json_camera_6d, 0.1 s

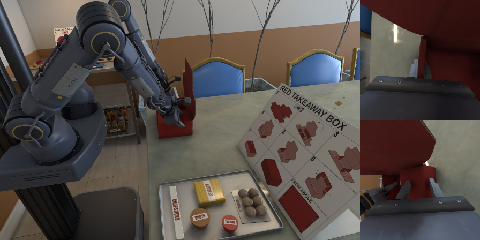R 3 -3 930, 39 34 85, 13 90 -42, 50. L -22 -64 1152, 45 73 51, 13 51 -85, 9. Base. Camera 571, -5 -85 -52
{"right": {"position": [0.003, -0.003, 0.930], "rotation": [0.910, -0.276, -0.309, 0.132, 0.899, -0.417], "gripper": 0.050}, "left": {"position": [-0.022, -0.064, 1.152], "rotation": [0.886, -0.444, -0.135, 0.129, 0.514, -0.848], "gripper": 0.009}, "base": [0.000, 0.000, 0.000]}

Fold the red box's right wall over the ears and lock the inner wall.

{"right": {"position": [0.003, 0.002, 0.938], "rotation": [0.900, -0.346, -0.266, 0.134, 0.799, -0.587], "gripper": 0.050}, "left": {"position": [-0.020, -0.061, 1.152], "rotation": [0.878, -0.458, -0.140, 0.131, 0.511, -0.849], "gripper": 0.008}, "base": [0.000, 0.000, 0.000]}
